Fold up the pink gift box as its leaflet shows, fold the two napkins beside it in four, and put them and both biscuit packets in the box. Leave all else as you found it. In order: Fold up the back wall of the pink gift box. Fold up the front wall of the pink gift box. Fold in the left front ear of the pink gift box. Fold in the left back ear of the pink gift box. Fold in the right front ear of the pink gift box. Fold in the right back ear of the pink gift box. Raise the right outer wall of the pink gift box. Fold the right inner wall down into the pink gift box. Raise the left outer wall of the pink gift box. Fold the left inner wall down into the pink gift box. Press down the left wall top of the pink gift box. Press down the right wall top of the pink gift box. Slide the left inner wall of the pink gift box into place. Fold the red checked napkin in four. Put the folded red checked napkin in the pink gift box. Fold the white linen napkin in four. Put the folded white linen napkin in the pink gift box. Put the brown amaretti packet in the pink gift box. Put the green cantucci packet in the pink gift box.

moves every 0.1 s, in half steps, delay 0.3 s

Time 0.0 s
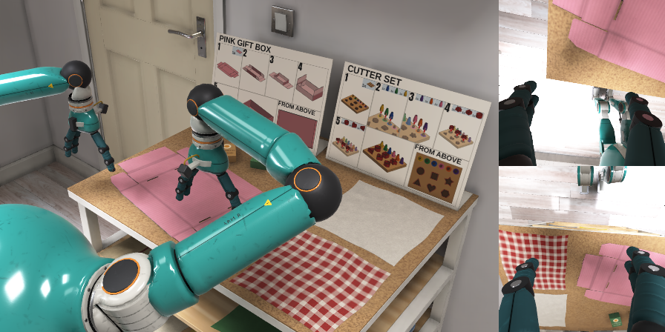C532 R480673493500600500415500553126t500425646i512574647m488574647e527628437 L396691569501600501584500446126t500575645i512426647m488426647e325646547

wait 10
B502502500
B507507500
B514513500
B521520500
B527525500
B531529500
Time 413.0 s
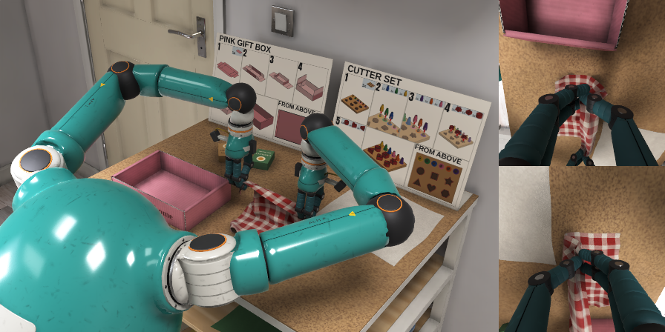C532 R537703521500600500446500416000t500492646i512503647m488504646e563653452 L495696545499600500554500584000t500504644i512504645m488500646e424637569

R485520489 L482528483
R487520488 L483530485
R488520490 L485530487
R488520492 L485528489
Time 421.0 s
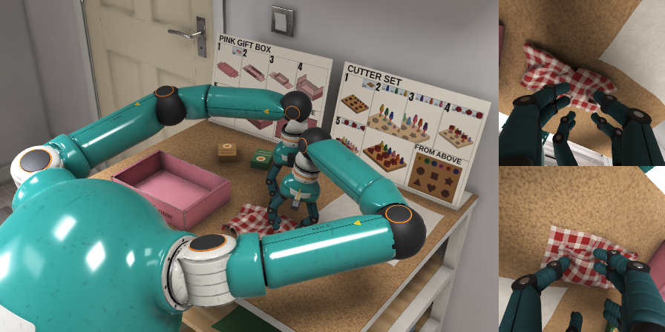C532 R523704514480598508404478520034t500474645i512525647m488525647e565651441 L526695533499600497598501479034t500526646i512475647m488475647e454644548

R500520500499520504500 L518506500500520500500
R498518500499516504500 L515504501500518498500
R498516500500516502500 L515504501500516498500
R500514500500516502500 L514506499500514500500
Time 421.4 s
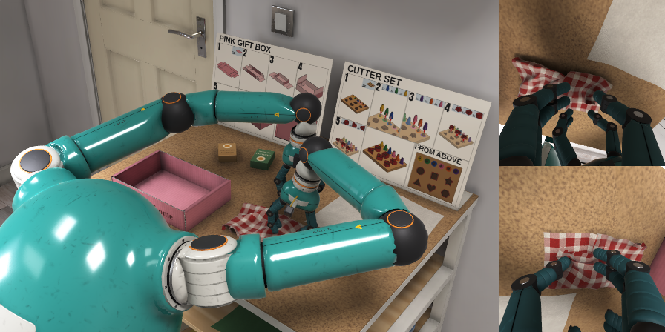C532 R523708514478597511411475538034t500474645i512525647m488525647e566653439 L531696533498600497592501461034t500526646i512475647m488475647e458646542

R500512500500514502500 L512506500500514500500
R500508500498508502500
hold
R500500500500500500500 L500500500
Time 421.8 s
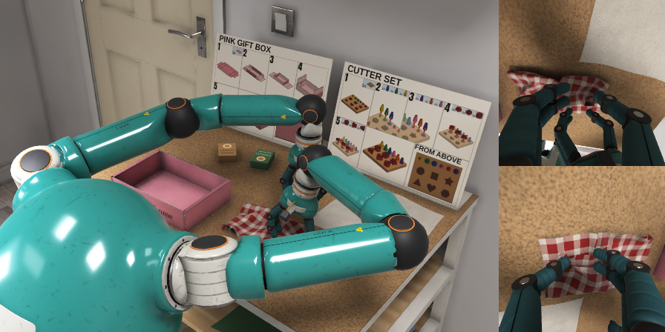C532 R523712515477596514417474549034t500474645i512525647m488525647e566654438 L534697533498600497586500450034t500526646i512475647m488475647e461647538

hold
hold
hold
R500504500
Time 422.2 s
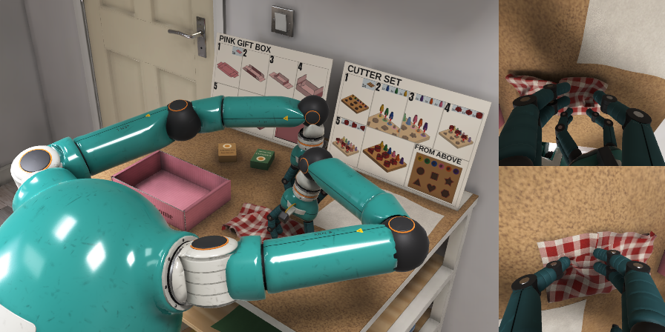C532 R523713514477596514419473552034t500474645i512525647m488525647e566655438 L535698533498600497585500447034t500526646i512475647m488475647e462648537

R500512500
R500516500
R500514500
R500508500
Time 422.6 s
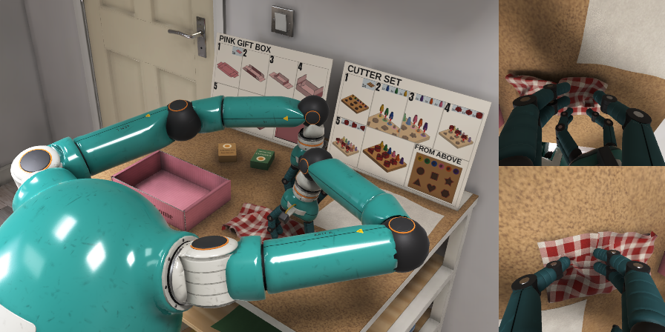C532 R523713514477596514419473552034t500474645i512525647m488525647e566655437 L535698533498600497585500447034t500526646i512475647m488475647e462648537

R500506500
R500504500
R500504500
hold
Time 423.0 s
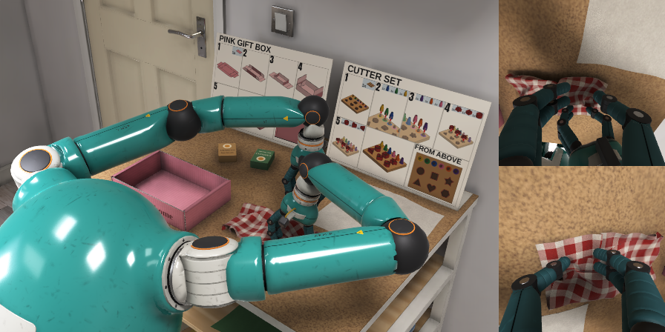C532 R523716514477596514419473552034t500474645i512525647m488525647e566656438 L535698533498600497585500447034t500526646i512475647m488475647e462648537

R500500500
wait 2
R497500495
R496502491
R498502488
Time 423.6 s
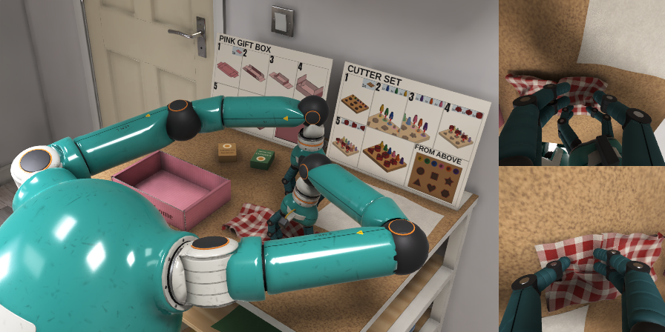C532 R523716514477596514419473552034t500474645i512525647m488525647e566657438 L535698533498600497585500447034t500526646i512475647m488475647e462648537

R498500488
R496500489
R494500489
R496500491
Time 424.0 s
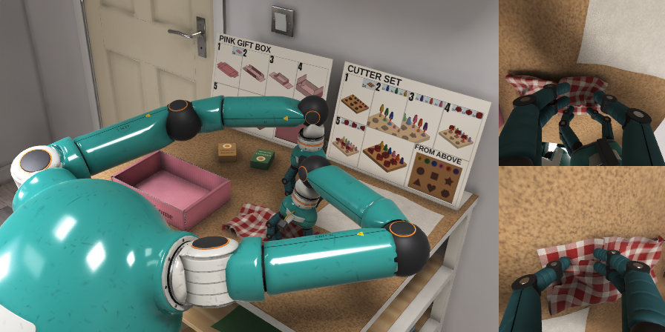C532 R522717512477596514419473552034t500474645i512525647m488525647e566656436 L535698533498600497585500447034t500526646i512475647m488475647e462648537

R498500490
R496500489
R496500491
R499500494
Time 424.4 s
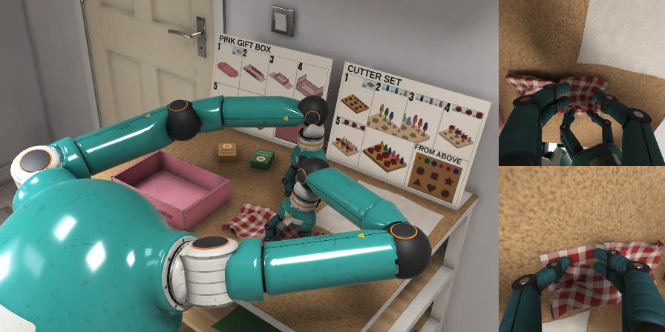C532 R521717510477596514419473552034t500474645i512525647m488525647e566656434 L535698533498600497585500447034t500526646i512475647m488475647e462648537

R500500498
hold
hold
R500490500 L501504496
